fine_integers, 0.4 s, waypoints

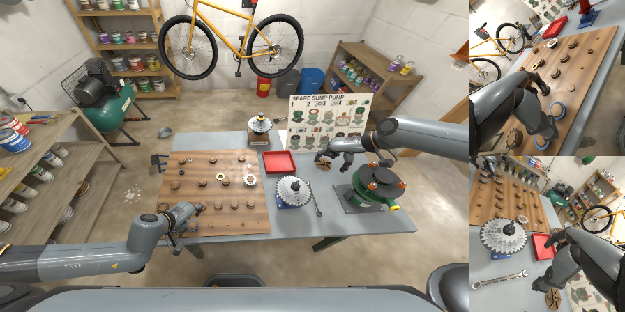R 504 -357 208, 0 -1 -100, 61 80 -1, 50, tips 16 1 124, 28 91 125, 6 44 75, -13 40 66. L 338 165 61, 1 1 -100, -89 46 0, 31, tips 17 -14 108, 27 -79 110, 6 -44 75, -13 -40 67. Base. Head 0 50. Camera 127 0 705, 64 0 -77, 0 -100 0
50379,-35741,20756,-10053,-29758,129,4988,1644,122,12386,2761,9121,12509,560,4399,7473,-1312,4033,6637,33843,16531,6076,-16339,26708,52,3127,1740,-1364,10837,2689,-7878,10964,560,-4404,7495,-1311,-4027,6672,0,0,0,-10,8800

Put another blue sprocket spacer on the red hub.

50370,-35736,20763,-10055,-29759,131,4973,1656,190,12391,2754,9140,12508,560,4400,7484,-1318,4032,6647,34185,16603,1774,-16340,26704,65,3146,1748,-1342,10835,2711,-7892,10969,560,-4406,7506,-1317,-4027,6683,-1,2,2,-26,8798
